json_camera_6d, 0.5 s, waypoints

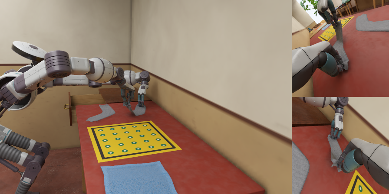R -132 40 1652, -3 96 26, 72 -16 67, 0, tips 22 49 152, 25 69 154, 9 56 78. L -41 64 1903, -4 98 19, 5 -18 98, 1, tips 22 -51 150, 29 -71 153, 6 -73 152. Base. Camera 1379, 4 -96 -26
{"right": {"position": [-0.132, 0.040, 1.652], "rotation": [-0.690, -0.212, 0.692, 0.723, -0.162, 0.671], "gripper": 0.000, "thumb": [0.022, 0.049, 0.152], "index": [0.025, 0.069, 0.154], "middle": [0.009, 0.056, 0.078]}, "left": {"position": [-0.041, 0.064, 1.903], "rotation": [-0.998, -0.051, 0.037, 0.046, -0.183, 0.982], "gripper": 0.001, "thumb": [0.022, -0.051, 0.150], "index": [0.029, -0.071, 0.153], "middle": [0.006, -0.073, 0.152]}, "base": [0.000, 0.000, 0.000]}

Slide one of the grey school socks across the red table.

{"right": {"position": [-0.132, 0.040, 1.652], "rotation": [-0.690, -0.212, 0.692, 0.723, -0.162, 0.671], "gripper": 0.000, "thumb": [0.022, 0.057, 0.149], "index": [0.026, 0.061, 0.151], "middle": [0.009, 0.056, 0.078]}, "left": {"position": [-0.046, 0.024, 1.898], "rotation": [-0.999, -0.033, -0.017, -0.010, -0.204, 0.979], "gripper": 0.000, "thumb": [0.022, -0.055, 0.149], "index": [0.029, -0.066, 0.152], "middle": [0.006, -0.071, 0.153]}, "base": [0.000, 0.000, 0.000]}
